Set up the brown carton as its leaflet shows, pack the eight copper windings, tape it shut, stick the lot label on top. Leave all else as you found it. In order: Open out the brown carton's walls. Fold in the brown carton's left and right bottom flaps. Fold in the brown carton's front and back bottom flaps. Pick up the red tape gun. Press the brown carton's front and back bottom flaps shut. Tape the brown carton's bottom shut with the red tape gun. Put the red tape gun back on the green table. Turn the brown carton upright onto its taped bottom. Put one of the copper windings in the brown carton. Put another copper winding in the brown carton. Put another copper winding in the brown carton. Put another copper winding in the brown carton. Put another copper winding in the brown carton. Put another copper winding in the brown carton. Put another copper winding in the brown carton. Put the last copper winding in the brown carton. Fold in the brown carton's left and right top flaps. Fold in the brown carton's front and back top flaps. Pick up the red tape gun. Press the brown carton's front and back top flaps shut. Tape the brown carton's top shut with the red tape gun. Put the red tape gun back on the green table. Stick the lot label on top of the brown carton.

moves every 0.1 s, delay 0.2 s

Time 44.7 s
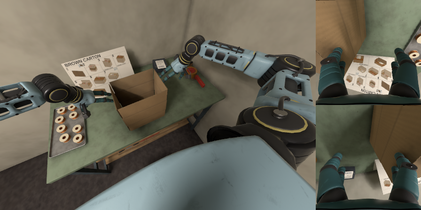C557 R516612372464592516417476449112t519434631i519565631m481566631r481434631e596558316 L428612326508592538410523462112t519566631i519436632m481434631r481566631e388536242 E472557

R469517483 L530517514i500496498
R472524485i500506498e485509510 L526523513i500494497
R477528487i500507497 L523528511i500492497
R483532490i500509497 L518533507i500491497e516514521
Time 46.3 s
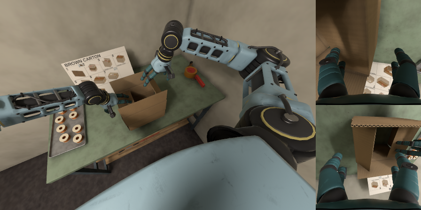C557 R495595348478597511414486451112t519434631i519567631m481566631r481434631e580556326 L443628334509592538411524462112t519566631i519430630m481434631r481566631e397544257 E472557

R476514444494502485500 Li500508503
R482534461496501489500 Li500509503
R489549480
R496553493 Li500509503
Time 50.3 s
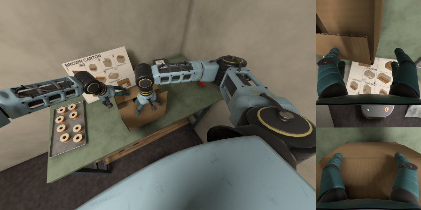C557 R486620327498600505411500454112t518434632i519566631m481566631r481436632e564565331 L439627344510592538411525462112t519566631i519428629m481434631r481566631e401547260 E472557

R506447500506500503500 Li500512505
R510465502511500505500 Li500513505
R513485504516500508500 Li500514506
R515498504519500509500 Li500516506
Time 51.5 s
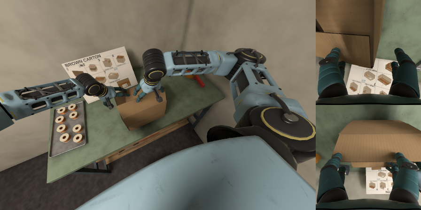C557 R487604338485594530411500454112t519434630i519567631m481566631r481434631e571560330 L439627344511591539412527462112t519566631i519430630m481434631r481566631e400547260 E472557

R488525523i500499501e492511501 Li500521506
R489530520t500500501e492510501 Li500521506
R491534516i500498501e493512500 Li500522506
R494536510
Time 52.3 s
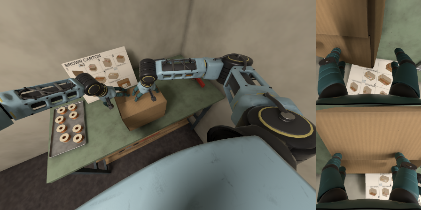C557 R482621349485594530411500454112t519433631i519567631m481566631r481434631e567565330 L439626344511591539411527462112t519566631i519432630m481434631r481566631e400547260 E472557

Ri500497501
Li500524506
R499501499i500496501 L497504499
R501487496 L493481501i500525507e502487501
R504469493 L489454503e498474495
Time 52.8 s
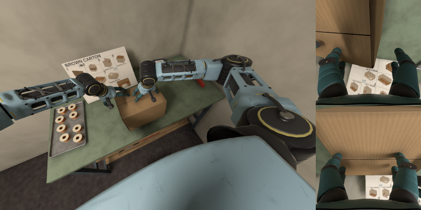C557 R482621349484594530411500454112t518433631i519567631m481566631r481434631e567565330 L439626344511591539411527462112t519566631i519432630m481434631r481566631e400547260 E472557

R509454491t500502501 L483432497498497502500i500522505e492465487
R515448490 L480426484497493499500i500511502e485465477
R523450493t500501500 L483438463494485494500i500491498e478470467
R531454496499500499500t500499500 L488455446491478490500i500481496e475476460
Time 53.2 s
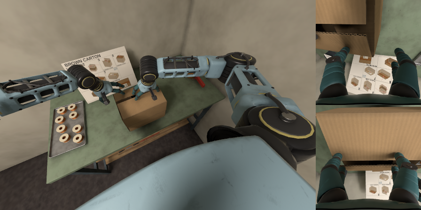C557 R484614347484594530411500454112t519434631i519565631m481566631r481434631e569562329 L437615344509592538411525461098t519566631i519452636m481434631r481566631e399541257 E472557

R540463501497500499500t500499499i500501500 L493470434489473487500i500480495e474482456
R546471504496500498500i500502500 L495477431488471486500e475487452
R551477507496500498500 L496479429487470485500i500493497e477490449
R552479507496500497500 L496480429487470485500
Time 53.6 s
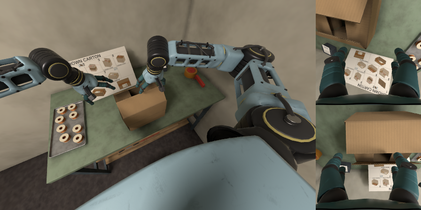C557 R495597346484594529411500454112t519435631i519564632m481566631r481434631e581555326 L432597327511594533428530438111t519566631i519439633m481434631r481566631e389530240 E472557

R553479507496500497500 L496479428487470485500
R551481506496500497500 L496480431488471486500
R538486504 L497485449490479489500
R521492502 L498492471494488494500
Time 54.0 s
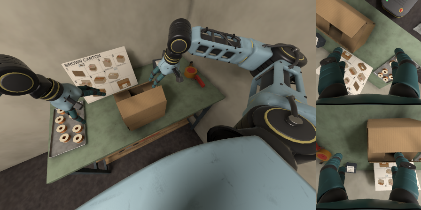C557 R512590349486596525411500454112t519434631i519566632m481566631r481434631e594551318 L431590303517595526459531414112t519566631i519434631m481434631r481566631e382530220 E472557

L499498490
hold
hold
hold
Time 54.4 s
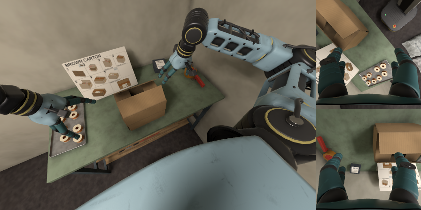C557 R519587351488596524411500454112t519434631i519566632m481566631r481434631e597551316 L430587293521595523474528407112t519566631i519434631m481434631r481566631e380531215 E472557

hold
hold
R501499497 L501499498
hold
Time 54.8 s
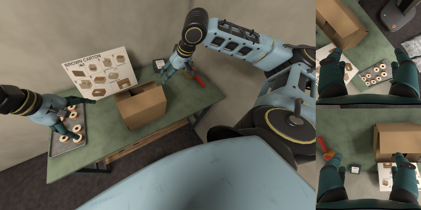C557 R519587351488596523411500454112t519434631i519566632m481566631r481434631e597550315 L431587293521595522474527407112t519566631i519434631m481434631r481566631e381531215 E472557

hold
R501500499
hold
hold
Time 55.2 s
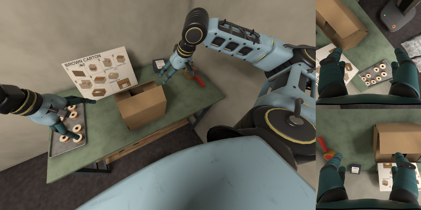C557 R519587350488596523411500454112t519434631i519566632m481566631r481434631e597550315 L431587293521595522474527407112t519566631i519434631m481434631r481566631e381531215 E472557

hold
B501498503
B502490512
B505478527
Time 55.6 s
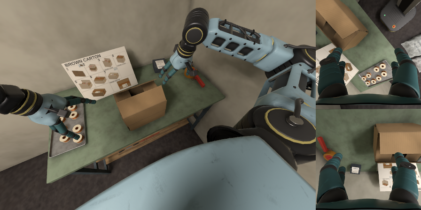C557 R519587350488596523411500454112t519434631i519566632m481566631r481434631e597550315 L431587293521595522474527407112t519566631i519434631m481434631r481566631e381531215 E472557

B508466542
B512456555
B514449565
B516444572
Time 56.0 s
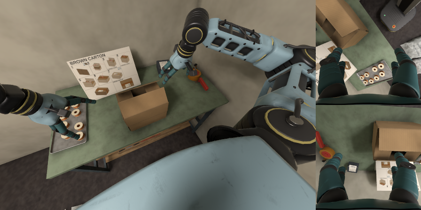C557 R520587351488596524411501454112t519434631i519566632m481566631r481434631e599551320 L431587294521595522474527407112t519566631i519434631m481434631r481566631e384531216 E472557

B517441574
B517442573
B515446569
B513452561
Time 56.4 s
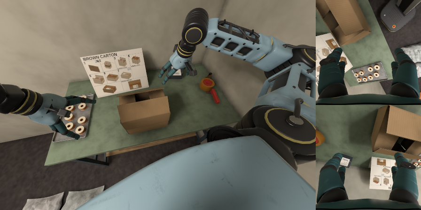C557 R519587351488596523411500454112t519434631i519566632m481566631r481434631e596551320 L430587293521595522474527407112t519566631i519434631m481434631r481566631e383531214 E472557

R499498497500500500500 B510461550
R498498496 B507472536
B504484521
hold
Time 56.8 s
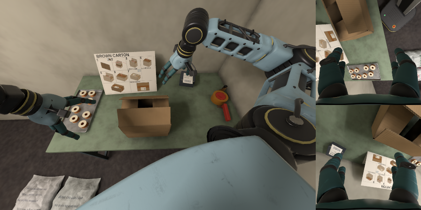C557 R519588350488597523411500454112t519434631i519566632m481566631r481434631e596550316 L430587293520595522474527407112t519566631i519434631m481434631r481566631e380531213 E472557

hold
hold
hold
hold
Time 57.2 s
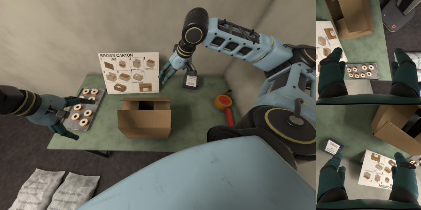C557 R519587350488597523411500454112t519434631i519566632m481566631r481434631e597550315 L430587293521595522474527407112t519566631i519434631m481434631r481566631e380531214 E472557

hold
hold
hold
hold
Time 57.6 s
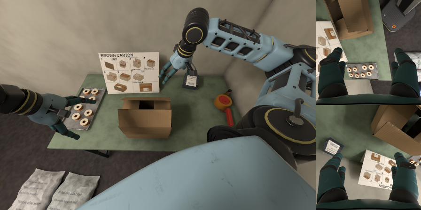C557 R519587350488597523411500454112t519434631i519566632m481566631r481434631e597550315 L431587293521595522474527407112t519566631i519434631m481434631r481566631e380531215 E472557

R521506495500518501500t500511500i500489500m500489500r500511500
R543513493499535503500t500513500i500488500m500488500r500512500
R561519491498549504500t500512500m500489500
R566521490498553504500t500512500i500491499m500490499r500510499
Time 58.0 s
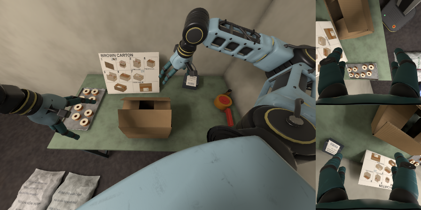C557 R523588350490596524407499462105t519440631i519562632m481562632r481438632e602550311 L431587293521595522474527407112t519566631i519434631m481434631r481566631e381531215 E472557

R566521490498554504500t500512500i500490499m500489499r500510499
R565521491498554503500t500512500i500490500m500489500r500511500
R565520491498554503500t500511500i500489500m500488500r500511500
R565520491498554503500t500505500i500489500m500489500r500511500e515493458
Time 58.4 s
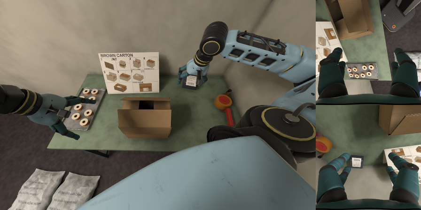C557 R544596348499597525403494522078t519455631i519549631m481548631r481451631e612547295 L431587293521595522474527407112t519566631i519434631m481434631r481566631e380531215 E472557

R565520491498554503500t500504500i500491500m500495500r500505500e513493459
R565521491498554504500i500496500m500496500r500505500e509493463
R566521491498554503500t500503500i500498500m500497500e506491468
R566521491498554503500t500508499i500491499m500489499r500511499e504492472
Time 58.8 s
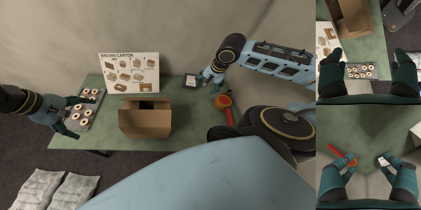C557 R566603345510598520435491575059t519463631i519538631m481538631r481461631e617544280 L431587293521595522474527407112t519566631i519434631m481434631r481566631e381531215 E472557

R564521491498554503500t500502500i500496500m500496500r500503500e502495479
R562523492498554502500t500498500i500499500m500501500r500501500e501498487
R557526493497554501500i500503500r500497500e500499497
R551530495495554499500e500503507
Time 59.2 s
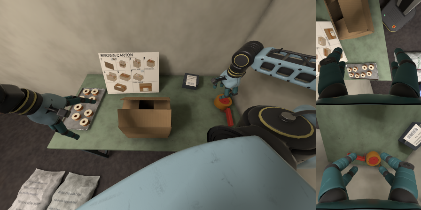C557 R585609343514598510485492599048t519468631i519533631m481532631r481467631e618542274 L431587293521595522474527407112t519566631i519434631m481434631r481566631e380531215 E472557

R545534496494554498500
R539537497492554497500
R534541498491553497500
R529544499489553496500
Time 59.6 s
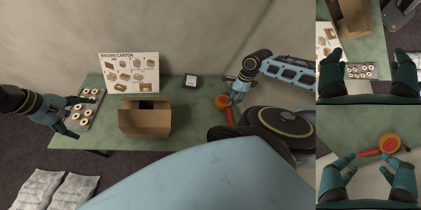C557 R605621341515599493553498585056t519464631i519536631m481536631r481464631e617543277 L430587294521595522474527407112t519566631i519434631m481434631r481566631e380531215 E472557

R526546500488552496500
R525547500488552495500
R524547500488552495500
R523544500489549495500
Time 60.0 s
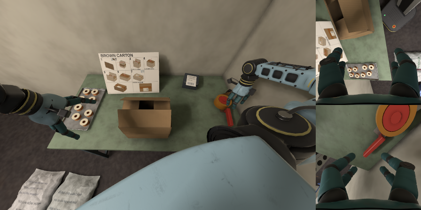C557 R616636341507596472593504537056t519464631i519536631m481536631r481464631e614548290 L430587293521595522474527407112t519566631i519434631m481434631r481566631e380531215 E472557

R516531501493535496500
R508516501497518498500
hold
hold
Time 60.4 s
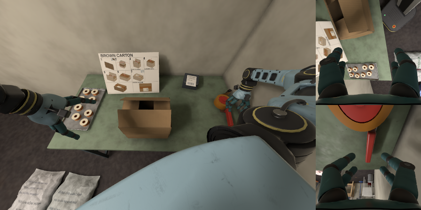C557 R623649340494591459599501486056t519464631i519536631m481536631r481464631e607556303 L430587293521595522474527407112t519566631i519434631m481434631r481566631e380531214 E472557

hold
hold
hold
hold
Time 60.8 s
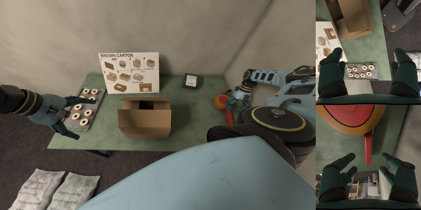C557 R623650341493591459599500484056t519464631i519536631m481536631r481464631e607556303 L430587293521595522474527407112t519566631i519434631m481434631r481566631e380531215 E472557

R498499500
R498499501
hold
hold
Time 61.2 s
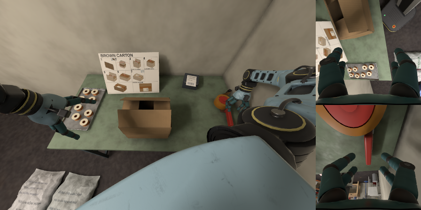C557 R623650341493591459599500484056t519464631i519536631m481536631r481464631e607556303 L430587293521595522474527407112t519566631i519434631m481434631r481566631e380531215 E472557

hold
hold
R499509498t500505500i500495500m500495500r500505500
R499518498
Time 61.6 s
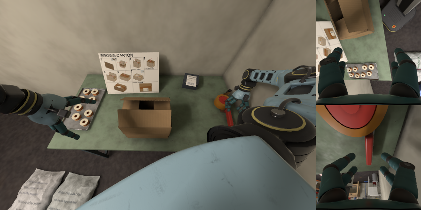C557 R623650341493591459599500484056t519464631i519536631m481536631r481464631e607556304 L431587293521595522474527407112t519566631i519434631m481434631r481566631e380531215 E472557

R499525498t500505500i500495500m500495500r500505500
R500527499t500505500i500495500m500495500r500505500
R500526499t500505500i500495500m500495500r500505500
R500524499t500505500i500495500m500495500r500505500
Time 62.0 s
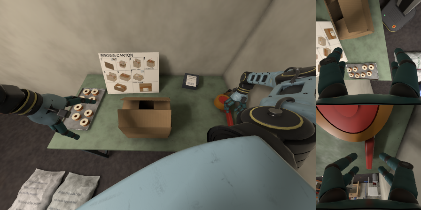C557 R622657341493591459599501484045t519469631i519531631m481531631r481469631e603561307 L430587293521595522474527407112t519566631i519434631m481434631r481566631e380531215 E472557

R500519499t500505500i500495500m500495500r500505500
R500514499t500505500i500495500m500495500r500505500
R499508498t500505500i500495500m500495500r500505500
Rt500505500i500495500m500495500r500505500
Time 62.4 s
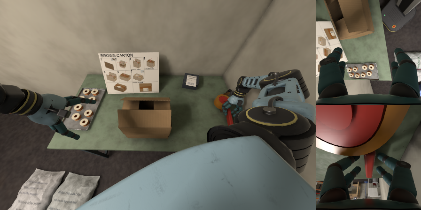C557 R622665341493591459599501484034t519475631i519526631m481526631r481475631e599567310 L431587293521595522474527407112t519566631i519434631m481434631r481566631e380531215 E472557

Rt500505500i500495500m500495500r500505500
R500499499t500505500i500495500m500495500r500505500
Rt500505500i500495500m500495500r500505500
Rt500505500i500500499m500495500r500505500
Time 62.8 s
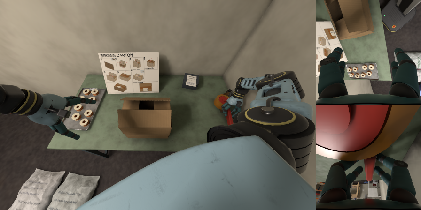C557 R622666341493591459599500484023t519481631i519521631m481521631r481480631e599567310 L431587293521595522474527407112t519566631i519434631m481434631r481566631e380531215 E472557

Rt500505500i500501500m500495500r500505500
Rt500501500i500498500m500498500r500501500
Rt500511495i500481493m500482492r500516493
R500495499t500521489i500466483m500466482r500531483
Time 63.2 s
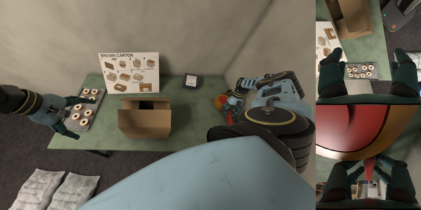C557 R622666341493591459599500484020t519485632i519521631m481519632r481484631e599568310 L431587293521595522474527407112t519566631i519434631m481434631r481566631e380531215 E472557

R500474499t500528484i500458473m500458472r500540473
R499449500501498499500t500527484
R497431501504490499500i500460474
R495422504507480498500m500461474r500538474
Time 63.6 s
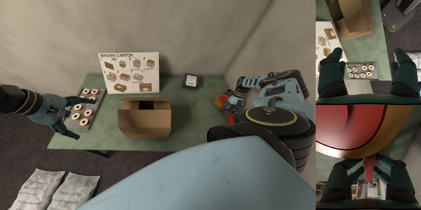C557 R622659341494591459599500484015t519486631i519517631m481516631r481485631e602562307 L430587293521595522474527407112t519566631i519434631m481434631r481566631e380531214 E472557

R494424506510470497500e530469451
R493429509512464496500e523479453
R493438511514461494500
R492444512514461492500
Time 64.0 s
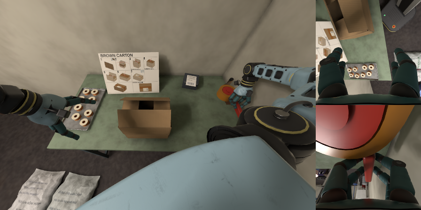C557 R621638343505594466600498508015t519486630i519517631m481516631r481485630e611551297 L430587293521595522474527407112t519566631i519434631m481434631r481566631e380531215 E472557

R492449511515461490500
R492453510516462487500
R492457510517463486500
R492461510517465484500
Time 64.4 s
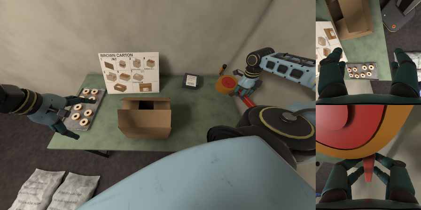C557 R619618348528596492582480554015t519486630i519517631m481516631r481485630e617545279 L430587293521595522474527407112t519566631i519434631m481434631r481566631e380531215 E472557

R492465510518466483500e503493465
R492468510518467482500e501492466
R492471511519468480500e500492466
R493473511519469478500e498492470
